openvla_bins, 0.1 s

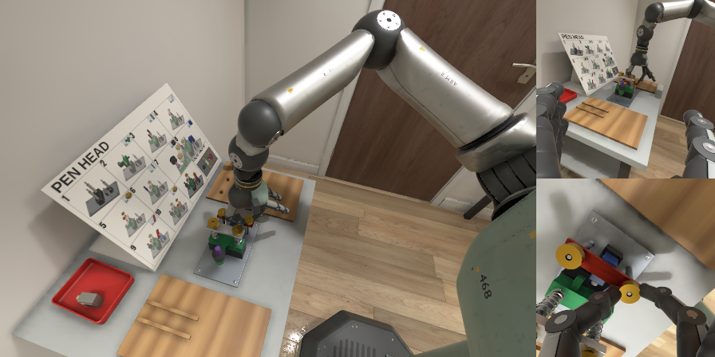R -55 104 653, -8 67 74, 91 -25 32, 17, tips 0 -14 143, 23 103 128, 0 21 146, -23 104 128. L -78 378 216, -8 -70 71, 100 -6 5, 126, tips 0 76 145, 23 -74 147, 0 -74 147, -23 -74 147. Base. Camera 642, 7 -66 -74

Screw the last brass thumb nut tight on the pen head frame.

128 128 128 128 128 128 5 128 128 128 128 128 128 128 128 128 128 128 128 128 128 128 128 128 128 255 128 128 128 128 128 128 128 128 128 128 128 128 128 128 128
